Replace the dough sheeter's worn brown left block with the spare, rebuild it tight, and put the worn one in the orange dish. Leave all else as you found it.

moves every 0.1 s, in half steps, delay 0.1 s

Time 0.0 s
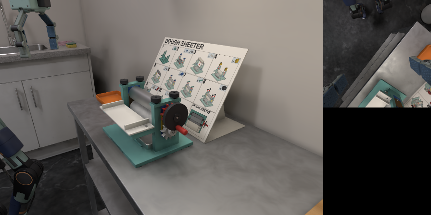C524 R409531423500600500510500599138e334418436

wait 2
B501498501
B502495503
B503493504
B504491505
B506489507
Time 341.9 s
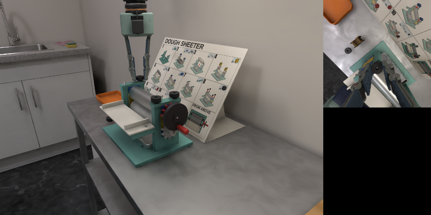C524 R484550427500600500599500515026e443437363

R500504500500494500500
R500502500500474500500
R500500500500452500500
R500498500500424500500
R501500502500400500500
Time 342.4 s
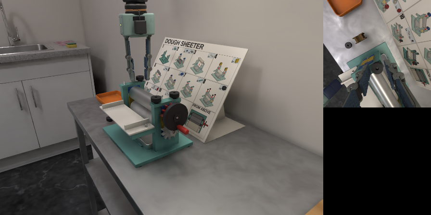C524 R484550427500600499588500548037e445437362

R500500500500390500500
R500500500500390500500
R500500500500392500500
R500500500500392500500
R500500500498392501500
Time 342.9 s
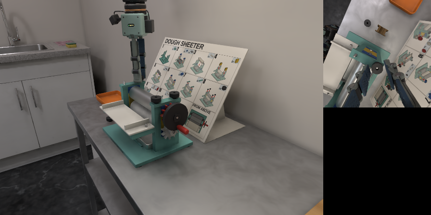C524 R484550427501600500501500600037e451437358

R500500500498394501500
R500500500501392502500
R500500500501390502500e533508481
R500500500500392500500
R500500500500392500500
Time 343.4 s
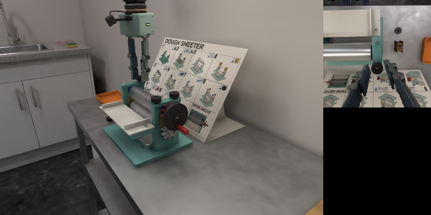C524 R484550427501600500415500552037e459439354

R500500500500390500500
R500500500500390500500
R500500500500390500500
R500500500500390500500
R500500500500388500500e536518487
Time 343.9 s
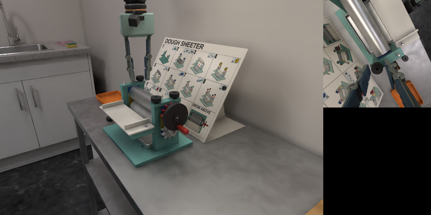C524 R484550427500600500408500461037e465441351

R500500500500392500500
R500500500500392500500
R500500500500390500500
R500500500500392500500
R502500499500392500500
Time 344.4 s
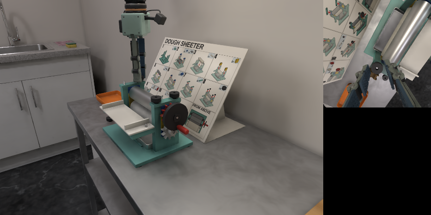C524 R484550427500600500487500401037e473446347

R500500500500390500500e533528489
R500500500500400500500
R500502500500438500500
R500500500500480500500
hold
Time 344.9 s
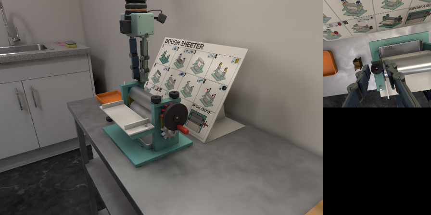C524 R484550427500600500562500422037e480452345

R500500500500500500500
hold
R500500500500500500464
R500500500500502500500
R500500500500506500500
R500500500500524500500
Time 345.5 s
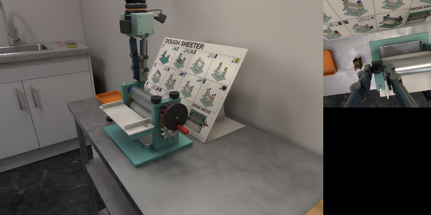C524 R484550427500600500561500421025e480452345

R499500498500548500500
R499500498500576500500
R499500498500598500500
R499500498500608500500e474480510
R499500498500608500500
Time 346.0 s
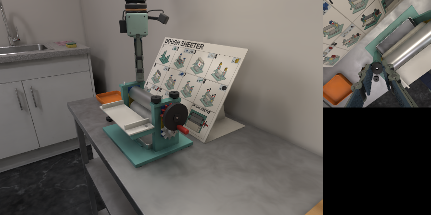C524 R484550427500600500501500400024e476448346

R500502500500608500500
R500502500500608500500
R500502500500612500500
R500502500500610500500
R500502500500610500500
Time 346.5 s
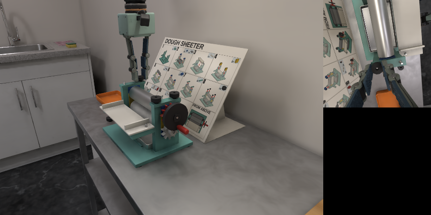C524 R484550427500600500414501449024e468442350

R500502500500608500500e477490513
R500502500498608501500
R500502500500608500500
R500502500500608500500
R500502500500610500500
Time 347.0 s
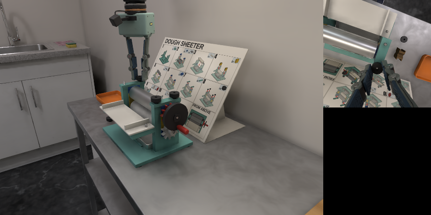C524 R484550427501600500418501557024e459439354

R500502500500610500500
R500502500500608500500
R500502500500610500500
R500502500500608500500
R500502500500610500500
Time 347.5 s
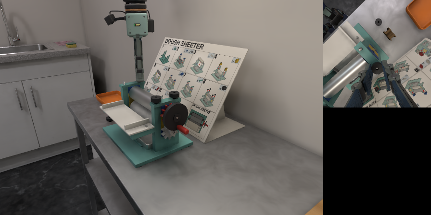C524 R484550427500600500498500600024e452437358

R500502500499610498500e479500512
R500502500499608498500
R502502499500608500500
R502502499500610500500
R502502499500604500500
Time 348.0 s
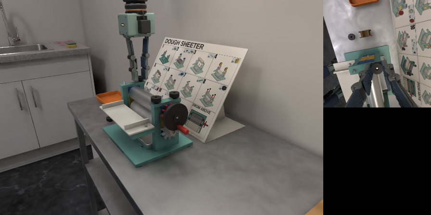C524 R484550428500600500591500542024e445437362

R500502500499562498500
R500502500499522498500
hold
hold
R502502499500498500512
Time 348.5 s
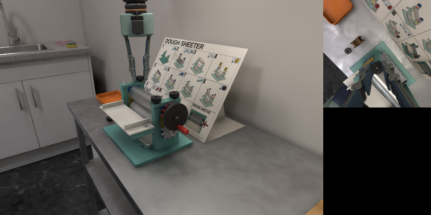C524 R484550428500600500599500515024e443437363

R502502499500494500500
R500502500500476500500
R498500501500452500500
R500500500500422500500
R500500500500402500500
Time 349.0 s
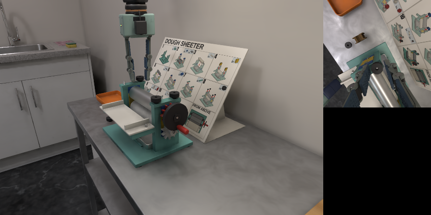C524 R484550427500600500591500541037e444437363

R500500500500394500500
R500498500500392500500
R500500500500390500500
R500500500500392500500
R500500500500388500500e532504484
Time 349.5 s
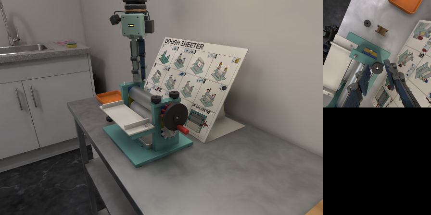C524 R484550427501600500513500599037e450437359

R500500500500388500500
R502500499500392500500
R500500500498390501500
R500500500498392501500
R500500500500390500500
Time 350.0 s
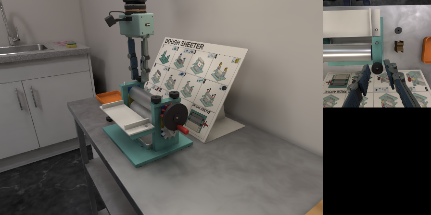C524 R484550427501600499421501561037e457438355

R500500500500390500500
R500500500500392500500
R501500502500392500500e535516485
R500500500498390501500
R500498500500392500500
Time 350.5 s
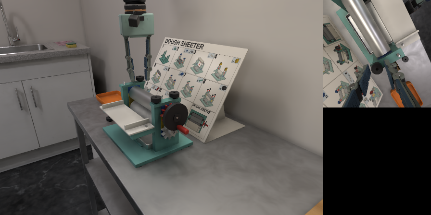C524 R484550427501600500408501462037e465441351

R500500500500390500500
R500500500500392500500
R500502500498390501500
R499500498498390501500
R500500500500390500500
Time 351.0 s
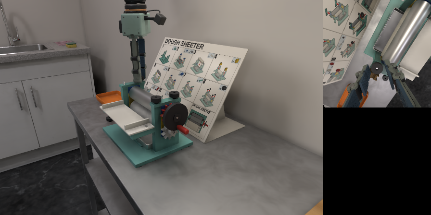C524 R484550427500600499498499400037e475447347

R500500500501392502500e534526488
R500500500500400500500
R502500499500436500500
hold
hold
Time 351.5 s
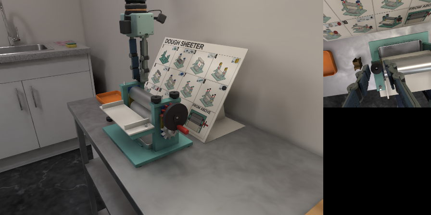C524 R484550427500600499563499422037e480452345

R501500502500500500500
hold
R498502501
hold
hold
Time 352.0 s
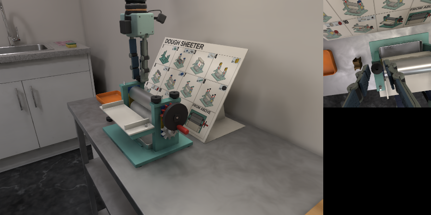C524 R484550427500600499563499422037e480452345

R500500500500502500464
R500500500500506500500
R500500500500526500500
R502498499500550500500
R500500500500578500500
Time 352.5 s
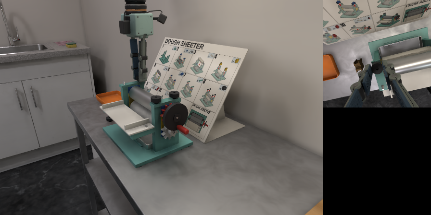C524 R484551427500600499551499414026e480451345

R500500500500600500500e478480506
R500500500500610500500
R500500500500608500500
R500500500500608500500
R500500500499612498500
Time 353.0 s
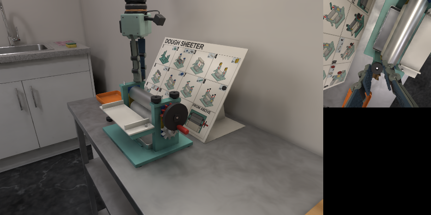C524 R484551427500600500459500409026e473446348

R500500500499608498500
R500500500499608498500
R500500500500608500500e474488510
R500500500500610500500
R500500500500612500500
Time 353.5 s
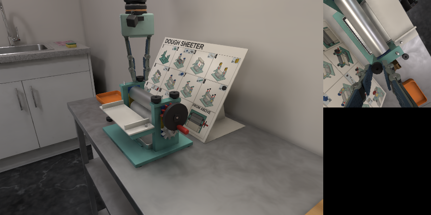C524 R484550427500600500400500500026e463440352

R500500500500610500500
R500500500500608500500
R500500500500610500500
R500500500500608500500
R500500500500608500500e479496512
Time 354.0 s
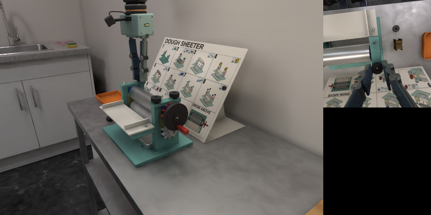C524 R484550427500600500450500587026e455438356

R500500500500610500500
R500500500500610500500
R500500500500610500500
R500502500500610500500
R500502500499608498500
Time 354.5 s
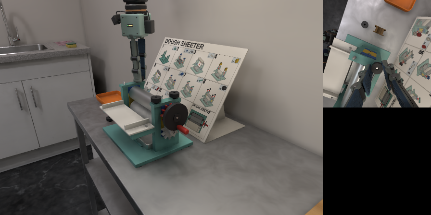C524 R484550427500600500541500591026e450437359

R500502500499608498500
R500502500500596500500
R500502500500582500500
R500500500500562500500
R500500500499546498500
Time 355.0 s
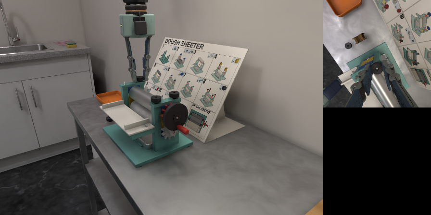C524 R484551427500600500596500527025e443437363

R500498500499532498500e498500501
R500498500500522500500
R500498500500514500500
hold
hold
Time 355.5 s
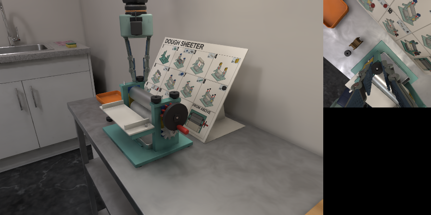C524 R484551428500600499600500506024e443437364

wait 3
R500496500
hold
hold
R500496500500526500500
R500496500500546500500
R500496500500534500500
hold
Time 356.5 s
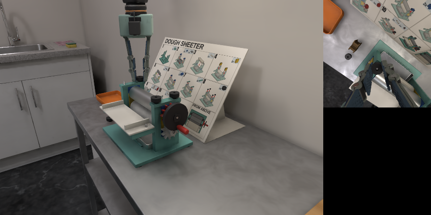C524 R484551428500600499599500488024e441437365

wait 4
R500494500
hold
hold
R500494500502504499512
hold
hold
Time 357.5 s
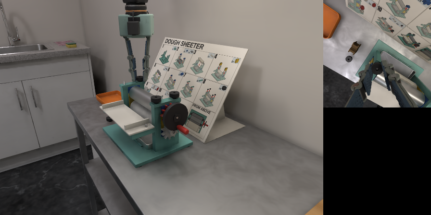C524 R484550428500600500599499485028e441437364

hold
R499494498
R499474498
R493460499500490500500
R483456503498474501500
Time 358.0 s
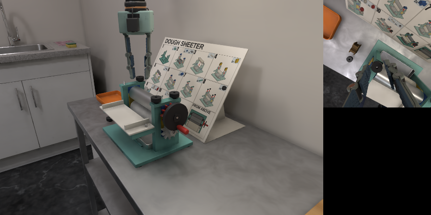C524 R484547428501600500599499484036e440436363

R469468506498454501500
R452492509500434500500
R440518508500420500500
R440542508498410501500
R446556510499406503500
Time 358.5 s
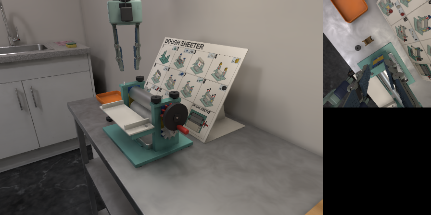C524 R474543429501600500594499533036e438433360

R450564510501404502500
R456566507501402502500
R462568505500404500500
R466572505500406500500
R468576504501402502500
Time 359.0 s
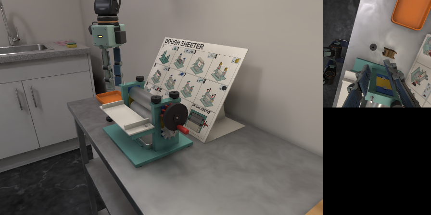C524 R461560432501600499532501595036e441437365

R474572503501406502500e536536523
R479568503501412502500
R485558502501434502500
R491546500503462501500
R496528500502484499500
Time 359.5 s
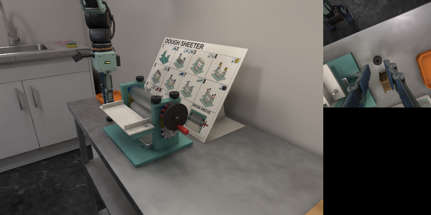C524 R454579433500600499452501588036e449447372

R500510500500494500500
R500502500
hold
hold
hold
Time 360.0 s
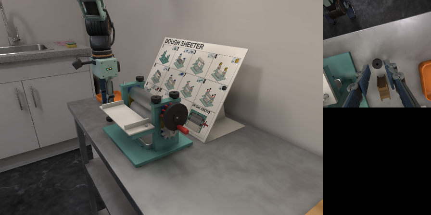C524 R454583433500600500445500584036e450449373

hold
R500504500
hold
hold
hold
R500510500500516500500
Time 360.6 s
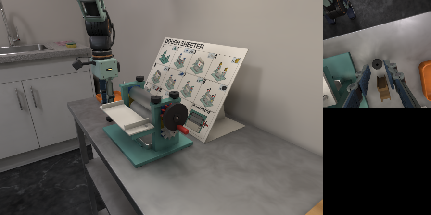C524 R454583433500600500445500584036e450450373

R500520500500528500500
R498528501500518500500
R500528500500506500500
R500518500
hold
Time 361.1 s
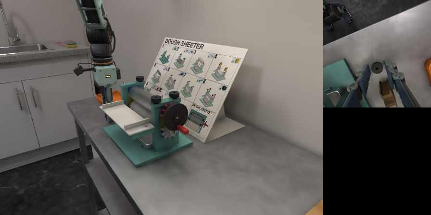C524 R454589433500600499457500590036e449452376

hold
R500500500500500500464
hold
hold
hold
hold
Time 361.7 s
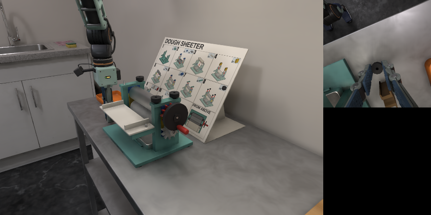C524 R454589433500600500457500590026e449453376

hold
R500498500
R502482499500496500500
R502464499500486500500
R502452499500456500500
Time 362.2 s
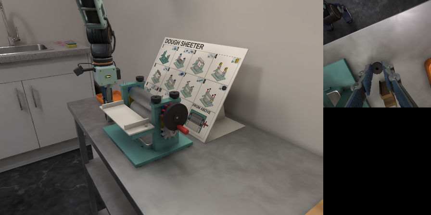C524 R454587433500600500455500589025e449450374

R502448499500426500500
R503446498500408500500
R504446495500404500500
R507444496500402500500e536486462
R509446495498402501500
